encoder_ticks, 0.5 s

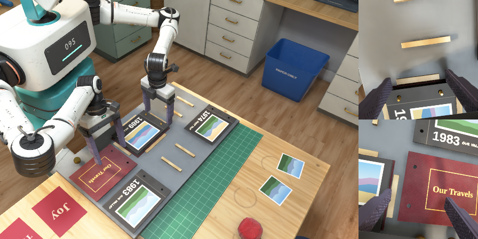R joints 89 29 -101 135 -111 98 -60, 335 -132 52, 27 -19 -94, -25 -96 12, 104. L joints 79 34 -86 111 -99 91 -28, 402 110 41, 0 0 -100, 97 -25 0, 104. Torso joints 302. Base. Camera 774 -610 880, -25 64 -73, 92 39 3
3057,2378,904,3581,790,3163,1364,104,2941,2434,1075,3309,917,3088,1727,104,302,0,0,2048

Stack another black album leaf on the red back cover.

3054,2392,897,3589,779,3158,1360,105,2938,2438,1072,3307,912,3083,1721,104,302,0,0,2048
